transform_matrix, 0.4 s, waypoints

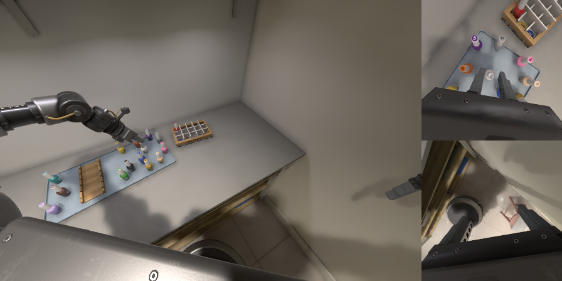R 364 -518 229, 0 0 -100, 0 -100 0, 110. L 534 449 106, 40 -18 -90, -41 -91 -1, 30. Base. Head 10 48. Camera 128 14 620, 66 12 -74, 17 -98 0
right matrix: 1.000 -0.001 0.000 0.364 -0.001 -1.000 -0.001 -0.518 0.000 0.001 -1.000 0.229; gripper: 0.110
left matrix: 0.817 -0.413 0.402 0.534 -0.373 -0.911 -0.177 0.449 0.439 -0.005 -0.899 0.106; gripper: 0.030
base: 0.000 0.000 0.000
head: 0.175 0.833

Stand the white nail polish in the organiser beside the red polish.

left matrix: 0.818 -0.413 0.400 0.533 -0.373 -0.911 -0.177 0.448 0.437 -0.004 -0.899 0.071
head: 0.174 0.833
